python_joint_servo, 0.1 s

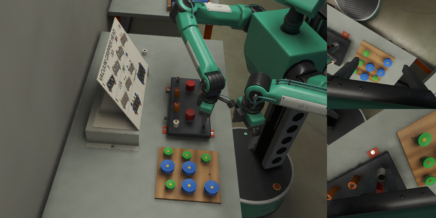R joints 107 -4 -103 94 -74 76 -49, 453 158 97, 1 0 -100, 61 79 0, 23. L joints -8 120 24 120 123 -87 38, 425 382 264, 0 0 -100, 0 100 0, 110. Torso joints 580. Base. Camera 945 1016 1151, -23 -65 -72, -96 28 5
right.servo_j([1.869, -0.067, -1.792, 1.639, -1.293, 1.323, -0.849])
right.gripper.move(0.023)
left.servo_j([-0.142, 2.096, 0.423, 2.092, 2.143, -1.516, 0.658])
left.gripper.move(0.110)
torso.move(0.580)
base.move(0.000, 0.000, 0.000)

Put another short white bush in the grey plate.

right.servo_j([1.854, -0.070, -1.807, 1.644, -1.310, 1.307, -0.841])
right.gripper.move(0.014)
